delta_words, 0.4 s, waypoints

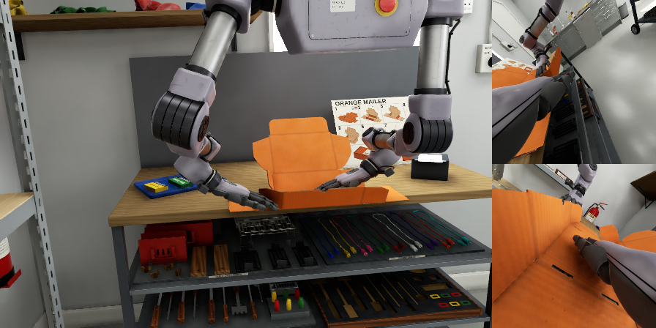R 290 448 1209, -23 97 -7, -97 -23 -2, 29, tips 56 104 74, 30 143 97, 5 153 102, -20 144 98, -44 122 86. L -29 423 1056, 14 99 4, -96 14 -24, 29, tips 56 -104 74, 30 -143 97, 5 -154 102, -20 -144 97, -44 -122 85. Base. Camera 1214, -1 23 97, 100 4 0

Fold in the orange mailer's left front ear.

R right 8 down 13 near 6 tipnear 1 tipright 5 close 15t499500500i500500500m500471522r502488512l500499500 L right 21 up 21 away 86 cw 11 open 1t499500500i500500500m500501500r500500500l500500500 B500500500
